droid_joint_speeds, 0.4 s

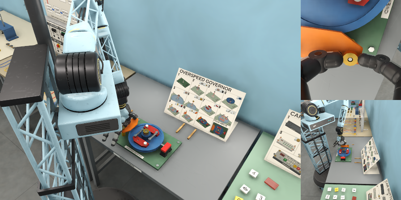R joints -85 75 -18 138 -30 -36 -120, 204 261 67, 0 0 -100, -71 -70 0, 22, tips 0 -24 158, 30 124 158, 0 21 160, -30 125 157. Torso joints 812. Base. Camera 132 -741 1151, 17 73 -66, 97 -22 0

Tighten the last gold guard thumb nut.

[0.00, 0.00, 0.00, 0.00, 0.00, 0.00, 0.00, 0.98, 0.000, 0.016, -0.012, 0.000, -0.015, 0.012, 0.000, -0.034, -0.019, 0.000, -0.017, 0.014, 0.000, 0.000, 0.000, 0.000]
